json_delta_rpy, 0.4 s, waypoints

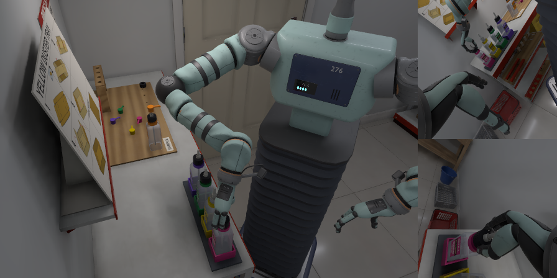R 477 -111 169, 0 0 -100, 100 4 0, 26, tips 8 19 104, 18 58 105, 3 58 105. L 337 211 182, 0 0 -100, -50 87 0, 81, tips 13 10 103, 18 -89 104, 3 -90 105. Base. Camera 934 70 879, -68 -34 -65, -46 89 1

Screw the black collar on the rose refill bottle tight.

{"right": {"position": {"x": -0.2, "y": -0.8, "z": -0.4}, "rotation": {"roll": 0.1, "pitch": 0.0, "yaw": -11.9}, "grip": 0.14, "thumb": {"thumb_x": 13.0, "thumb_y": 31.1, "thumb_z": -11.1}, "index": {"index_x": -0.5, "index_y": -21.4, "index_z": -7.8}, "middle": {"middle_x": 0.2, "middle_y": -10.8, "middle_z": -3.8}}, "left": {"position": {"x": 0.2, "y": 0.0, "z": 0.0}}, "base": {"forward": 0.0, "left": -0.1, "turn_left": 0.0}}
